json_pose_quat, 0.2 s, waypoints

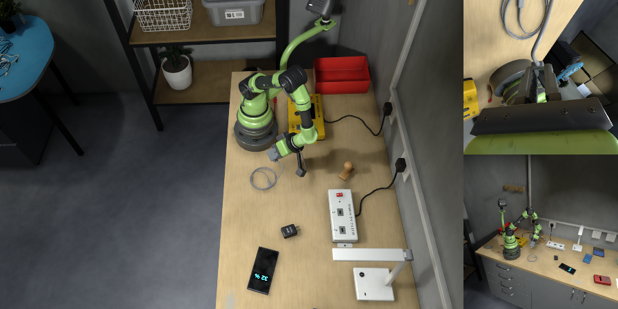R 182 -83 129, -53 -37 -76, -2 -89 45, 14. Camera 731 -630 1265, -47 32 -82, 67 74 -10
{"arm": {"position": [0.182, -0.083, 0.129], "rotation": [0.222, 0.935, -0.074, -0.267], "gripper": 0.014}}

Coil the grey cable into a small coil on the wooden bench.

{"arm": {"position": [0.178, -0.096, 0.107], "rotation": [0.260, 0.907, 0.201, -0.262], "gripper": 0.000}}
